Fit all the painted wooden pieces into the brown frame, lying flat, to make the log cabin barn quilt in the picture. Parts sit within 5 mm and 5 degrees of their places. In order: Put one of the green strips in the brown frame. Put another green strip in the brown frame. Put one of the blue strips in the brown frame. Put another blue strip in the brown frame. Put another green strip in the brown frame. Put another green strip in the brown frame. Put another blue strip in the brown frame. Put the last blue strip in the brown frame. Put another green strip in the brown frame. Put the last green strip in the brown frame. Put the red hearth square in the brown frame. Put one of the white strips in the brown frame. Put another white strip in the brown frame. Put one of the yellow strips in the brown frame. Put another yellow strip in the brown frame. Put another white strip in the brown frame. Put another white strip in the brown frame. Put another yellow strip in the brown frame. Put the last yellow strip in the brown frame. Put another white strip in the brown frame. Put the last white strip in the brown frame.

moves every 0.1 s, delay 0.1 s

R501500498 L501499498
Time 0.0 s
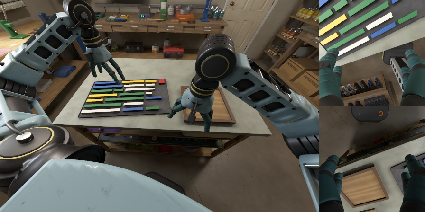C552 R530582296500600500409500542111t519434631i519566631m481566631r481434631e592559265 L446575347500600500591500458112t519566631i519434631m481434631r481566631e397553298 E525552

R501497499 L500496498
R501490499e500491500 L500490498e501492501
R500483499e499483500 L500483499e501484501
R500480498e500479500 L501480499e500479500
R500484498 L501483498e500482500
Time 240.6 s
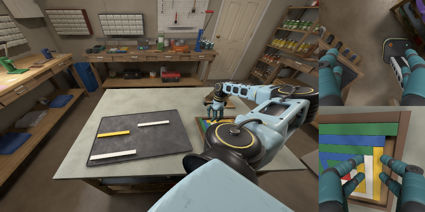C542 R590635363501598480496520598027t519478631i519522631m481521631r481478631e600553304 L370579208500600500568500573112t519566631i519434631m481434631r481566631e402557147 E453542

R427499490503498501500
R427499489
R427499489503498501500
R426499489
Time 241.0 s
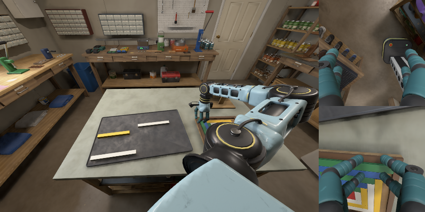C542 R568635361501599483495517598027t519478631i519522631m481522631r481478631e599554306 L370579208500600500568500573112t519566631i519434631m481434631r481566631e402557147 E453542

R427500489503499502500
R427500489503499502500
R428500489503499502500
R427499490503498501500
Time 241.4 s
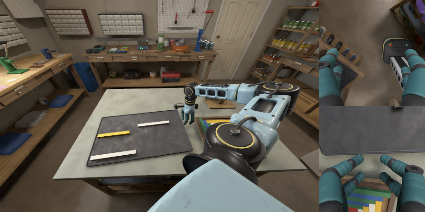C542 R545635358501599486493514599027t519478631i519522631m481522631r481478631e594555313 L370580208500600500568500573112t519566631i519434631m481434631r481566631e402557146 E453542

R427499490503498501500
R427499490503498501500
R427499489503498501500
R428499489503499501500
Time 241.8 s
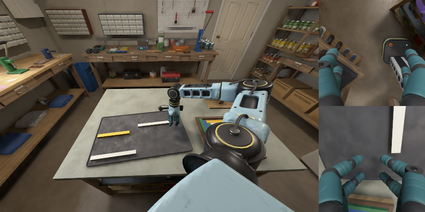C542 R522635355501599489491511599027t519478631i519522631m481522631r481478631e584558324 L370579208500600500568500573112t519566631i519434631m481434631r481566631e402557146 E453542

R428499489503499501500
R428499490503499501500e446508527
R428499490503498501500
R428499490504498501500
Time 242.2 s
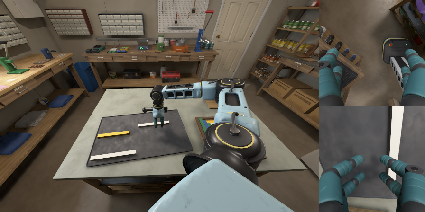C542 R499635352501600492490508599027t519478631i519522631m481522631r481478631e569561333 L371579208500600500568500573112t519566631i519434631m481434631r481566631e403556146 E453542

R428499490504498501500
R428499490504498501500
R428499490
R428499490504499502500
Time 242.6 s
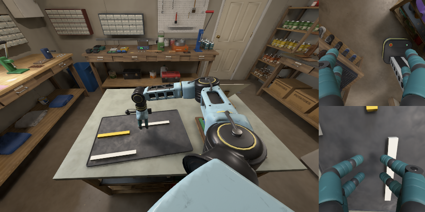C542 R477635350501600495488505599027t519478631i519522631m481522631r481478631e550564339 L371579208500600500568500573112t519566631i519434631m481434631r481566631e403556146 E453542

R430502490504499502500e431503496
R435507491e436505491
R453516493503499501500
R473523496502499501500
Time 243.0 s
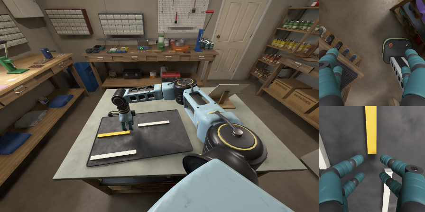C542 R455635347501600498487502599027t519478631i519522631m481522631r481478631e529565339 L371579208500600500568500573112t519566631i519434631m481434631r481566631e403556146 E453542

R489521498
hold
hold
hold
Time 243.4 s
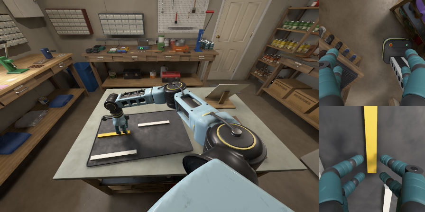C542 R447641346500600500486500599027t519478631i519522631m481522631r481478631e521568336 L371579208500600500568500573112t519566631i519434631m481434631r481566631e403556146 E453542

hold
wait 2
R502500501
hold
R502500501
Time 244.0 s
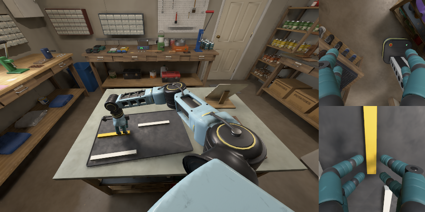C542 R447642346500600500486500599027t519478631i519522631m481522631r481478631e521568336 L371579208500600500568500573112t519566631i519434631m481434631r481566631e403556146 E453542

hold
hold
R502506499
R503512498500499500500
R503517498
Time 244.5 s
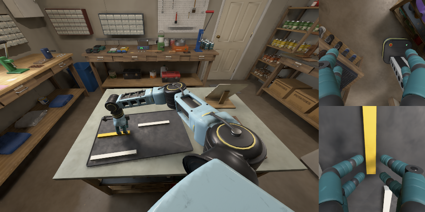C542 R447643346500600500486500599027t519478631i519522631m481522631r481478631e522568336 L371579208500600500568500573112t519566631i519434631m481434631r481566631e403556146 E453542

R502517499
R501513499
hold
hold
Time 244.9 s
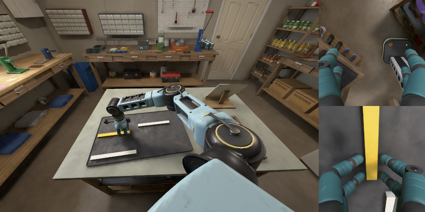C542 R448648346500600500485500599027t519478631i519522631m481522631r481478631e521571336 L371579208500600500568500573112t519566631i519434631m481434631r481566631e403556146 E453542

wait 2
Rt500504500i500496500m500496500r500505500
hold
Rt500504500i500496500
Rt500504500i500496500m500496500r500504500
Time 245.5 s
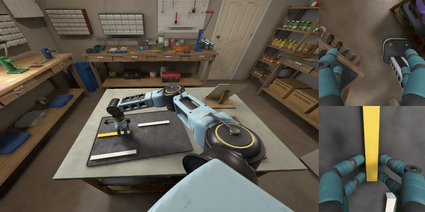C542 R448648346500600500485500599022t519481631i519520631m481520631r481481631e521571336 L371579208500600500568500573112t519566631i519434631m481434631r481566631e403556146 E453542

Ri500496500m500496500r500501500
Rt500499500i500499500m500501500
Rt500504498i500493497m500493498r500508497
Rt500509496i500485494m500486495r500516494
R502497500t500513495i500481492m500481492r500520491
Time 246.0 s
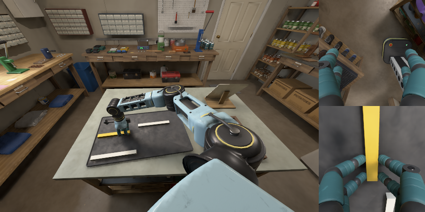C542 R448648346500600500485500599018t519483630i519517631m481518631r481483631e521571336 L371579208500600500568500573112t519566631i519434631m481434631r481566631e403556146 E453542

R502485500r500519492
R501472500t500511496
R501462500
R501461499
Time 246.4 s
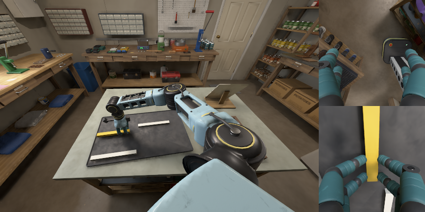C542 R448643346500600500485500599016t519484630i519517630m481517630r481485630e522570336 L371579208500600500568500573112t519566631i519434631m481434631r481566631e403556146 E453542

R501471500
hold
R501493500
hold
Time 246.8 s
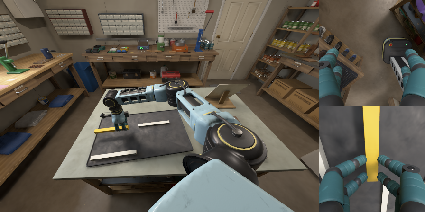C542 R448635346500600500485500599016t519484630i519517630m481517630r481485630e523566337 L371579208500600500568500573112t519566631i519434631m481434631r481566631e403556146 E453542

hold
hold
B499499500
B494493499
B485483498
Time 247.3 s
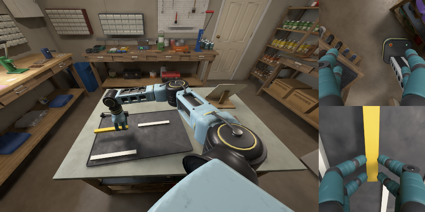C542 R448635346500600500485500599016t519484630i519517630m481517630r481485630e523566337 L371579208500600500568500573112t519566631i519434631m481434631r481566631e403556146 E453542

B479476498
B479477498
B488486499
hold
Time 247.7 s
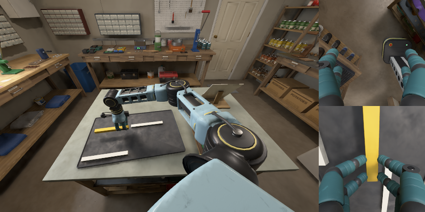C542 R447634346499600500485500599016t519484630i519517630m481517630r481485630e521566337 L371578208499600500568500573112t519566631i519434631m481434631r481566631e400556146 E453542

hold
hold
hold
hold
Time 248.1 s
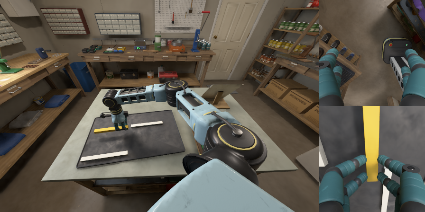C542 R448635346501600500485500599016t519484630i519517630m481517630r481485630e525566337 L371580208501600500568499573112t519566631i519434631m481434631r481566631e405556147 E453542

hold
hold
hold
hold
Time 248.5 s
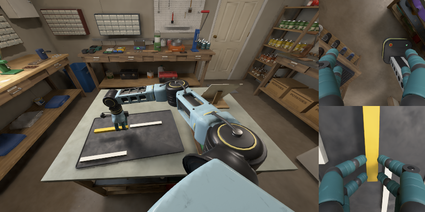C542 R448634346500600500485500599016t519484630i519517630m481517630r481485630e523566337 L371579208500600500568500573112t519566631i519434631m481434631r481566631e402556146 E453542

hold
hold
hold
hold
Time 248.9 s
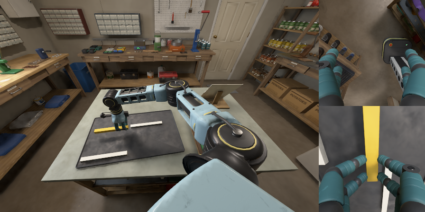C542 R448634346500600500485500599016t519484630i519517630m481517630r481485630e523566337 L371579208500600500568500573112t519566631i519434631m481434631r481566631e403556146 E453542

R515500501500497500500
R531500502500493500500
R552499504500488500500
R566499506500485500500
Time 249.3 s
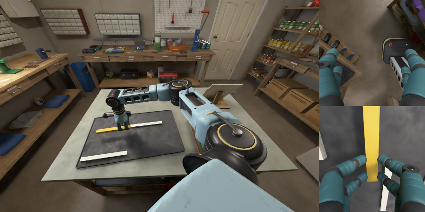C542 R453635346500600500481500598016t519484630i519517630m481517630r481485630e527566338 L371579208500600500568500573112t519566631i519434631m481434631r481566631e404556146 E453542

R574499507500483500500
R577500507499483500500
R577500507499482500500
R577500506499482499500
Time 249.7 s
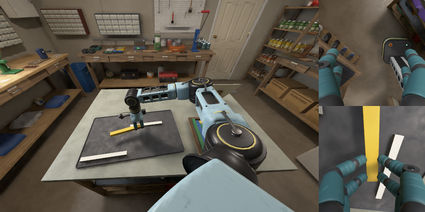C542 R474634348499600501464499593016t519484630i519517630m481517630r481485630e547564339 L371579208500600500568500573112t519566631i519434631m481434631r481566631e403556146 E453542

R577499506500482499500
R578499506500482499500
R578499506500482499500
R578500506499482499500
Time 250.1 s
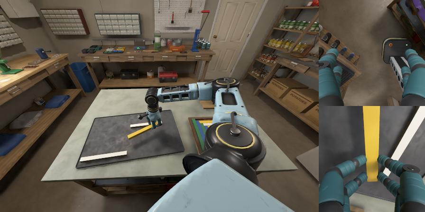C542 R498634350499600501447499585016t519484630i519517630m481517630r481485630e568562334 L371579208500600500568500573112t519566631i519434631m481434631r481566631e403556146 E453542

R577500507499482499500
R577500507499482499500
R577500506500482499500e546487457
R578499506500482499500e541489454
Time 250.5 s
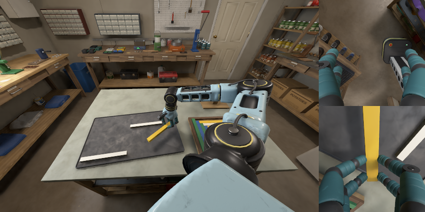C542 R521635352499600500431500573016t519484630i519517630m481517630r481485630e586557322 L370579208500600500568500573112t519566631i519434631m481434631r481566631e402556146 E453542

R577499506500482500500
R577500506500482500500
R577499506500482500500
R576500506500482499500t500510497i500481492m500481492r500517493
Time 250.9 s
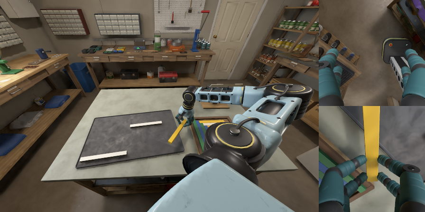C542 R545634355499600500419499558016t519484630i519517630m481517630r481485630e598553308 L370579208500600500568500573112t519566631i519434631m481434631r481566631e402556147 E453542

R577499506500482499500e516494465
R576500506500482499500
R577499506500482499500
R577500505500482499500
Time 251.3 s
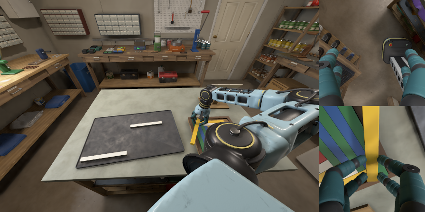C542 R569635357499600500409499541016t519484630i519516630m481517630r481484631e604551296 L370580208500600500568500573112t519566631i519434631m481434631r481566631e402557147 E453542

R577499505500482499500
R576499506500482499500
R576499506500482499500e503507491
R576500506501482499500
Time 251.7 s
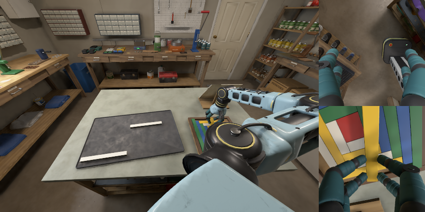C542 R593635359499600499403500523016t519484630i519516630m481517630r481484631e605550290 L370580208500600500568500573112t519566631i519434631m481434631r481566631e402557147 E453542

R576500506501482500500
R574501506501483499500
R560507505500486499500
R543512504500490499500
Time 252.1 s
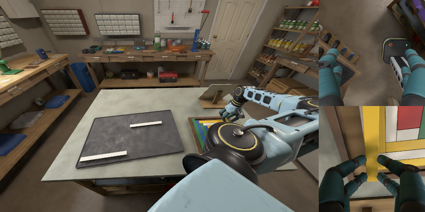C542 R616635361499600500400499504016t519484630i519516630m481517630r481484631e606553289 L370579208500600500568500573112t519566631i519434631m481434631r481566631e402557147 E453542

R524512502
R511507501
hold
hold
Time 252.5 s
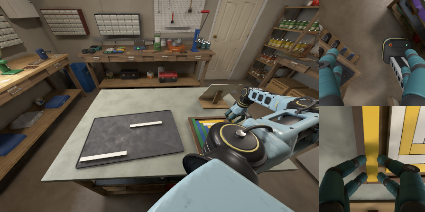C542 R624638361499600499400499497016t519484630i519516630m481517630r481484631e605556293 L370579208500600500568500573112t519566631i519434631m481434631r481566631e402557147 E453542

hold
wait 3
R499500499
R498500499
hold
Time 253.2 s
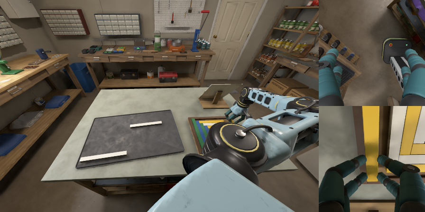C542 R624639362500600500400500497016t519484630i519516630m481517630r481484631e605556293 L370579208500600500568500573112t519566631i519434631m481434631r481566631e402557147 E453542

hold
hold
R500506498
R500512498
R500515498
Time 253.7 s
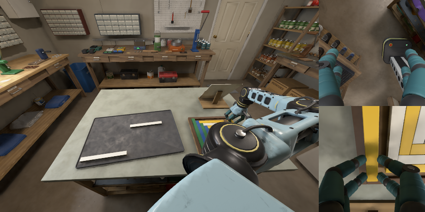C542 R624639361500600500400500497016t519484630i519516630m481517630r481484631e605557293 L370579208500600500568500573112t519566631i519434631m481434631r481566631e402557147 E453542

R500513499
hold
hold
hold
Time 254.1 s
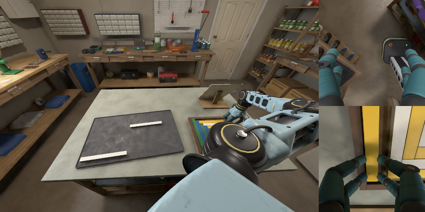C542 R624643361500600500400500497016t519484630i519516630m481517630r481484631e604558294 L370579208500600500568500573112t519566631i519434631m481434631r481566631e402557147 E453542

hold
R500500499501500500500t500508497i500486495m500486494r500513495
Rt500503499i500495498m500495498r500505498
Rt500499500i500501500m500501500r500499500
R500499499t500497500i500503500m500503500r500497500
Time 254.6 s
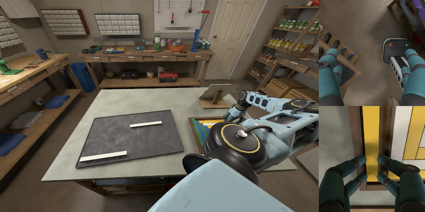C542 R624644361500600500400500497017t519484630i519517631m481517630r481484631e604558294 L370579208500600500568500573112t519566631i519434631m481434631r481566631e402557147 E453542

Rt500497500i500503500m500503500r500497500
hold
Rt500498500r500498500
Ri500501500r500498500
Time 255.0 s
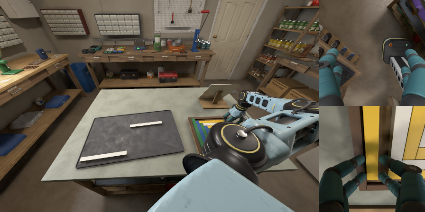C542 R624644361500600500400500497024t519480631i519520631m481521630r481481631e605558293 L370579208500600500568500573112t519566631i519434631m481434631r481566631e402557147 E453542

R501499498500500502500t500498500i500501500m500501500r500498500
R503497495499500512500i500501500r500498500
R505495489499499522500i500501500
R505494478499499522500
R504496468500499515500
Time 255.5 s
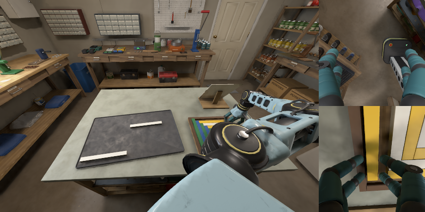C542 R625643360491600499400491497026t519478631i519521631m481521631r481478631e605560294 L370579208500600500568500573112t519566631i519434631m481434631r481566631e402557147 E453542

R502498462
R500498463
R495499473
R490499484
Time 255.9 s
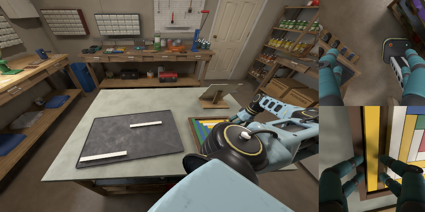C542 R625642350478598500402478497027t519478631i519522631m481521631r481478631e606561286 L370579208500600500568500573112t519566631i519434631m481434631r481566631e402557147 E453542

R485500493
R482500496
R484500496
R488500495
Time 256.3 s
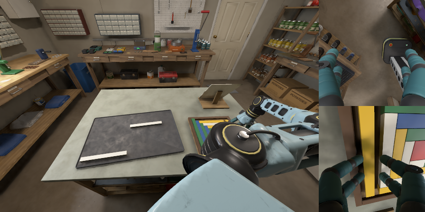C542 R621642346478598500402478497027t519478631i519522631m481521631r481478631e607559281 L370579208500600500568500573112t519566631i519434631m481434631r481566631e402557147 E453542

hold
hold
hold
hold
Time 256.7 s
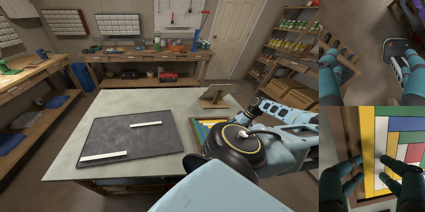C542 R618642345478598499403478497027t519478631i519522631m481521631r481478631e608559279 L370579208500600500568500573112t519566631i519434631m481434631r481566631e402557147 E453542

R498488500t500500501
R494478500500502500500
R476475502499508499500
R456480504497514498500
R439488506496518497500
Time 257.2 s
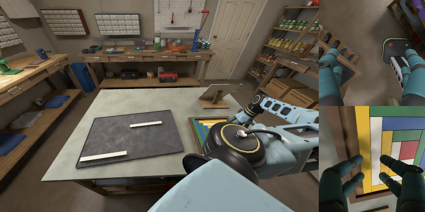C542 R616637345478598500402478499027t519478631i519522631m481521631r481478631e608556277 L370579208500600500568500573112t519566631i519434631m481434631r481566631e402557147 E453542

R430494508496520497500
R426498508496521497500
R425500508496522498500
R425500508496522498500
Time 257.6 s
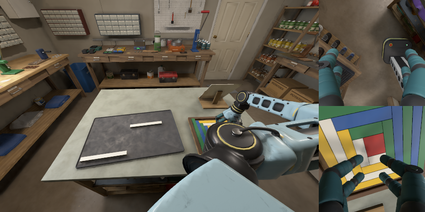C542 R597635348482598500403483519027t519478632i519522631m481521631r481478631e608550278 L370579208500600500568500573112t519566631i519434631m481434631r481566631e402557147 E453542

R425500508496522498500
R425500508497522498500e493497532
R425500508497522498500e490502538
R426500508498522497500e489506539
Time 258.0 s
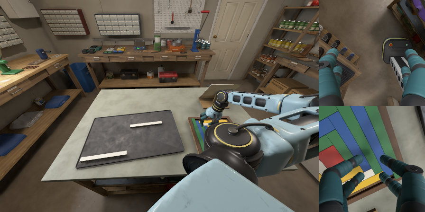C542 R574635351486599499410487542027t519478632i519522631m481521631r481478631e606547287 L370579208500600500568500573112t519566631i519434631m481434631r481566631e402557147 E453542

R426499507498522497500
R426500507498522497500
R426499508498523498500
R426500508498523498500
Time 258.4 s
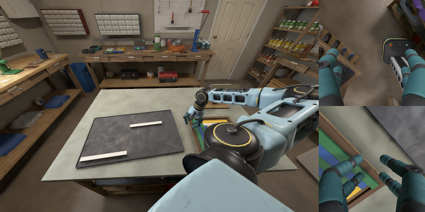C542 R551635354490599500422492563027t519478632i519522631m481521631r481478631e602549300 L370579208500600500568500573112t519566631i519434631m481434631r481566631e402557147 E453542

R426499508499523497500
R426499507499522497500
R426499507499522497500
R426499507499522498500
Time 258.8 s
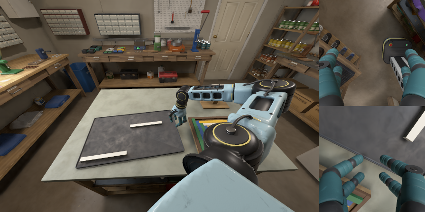C542 R528635356493600499440496580027t519478632i519522631m481521631r481478631e592554316 L370579208500600500568500573112t519566631i519434631m481434631r481566631e402557147 E453542

R426499507500522498500
R426499507500522497500
R426500508501522497500e435516533
R428503507501522497500
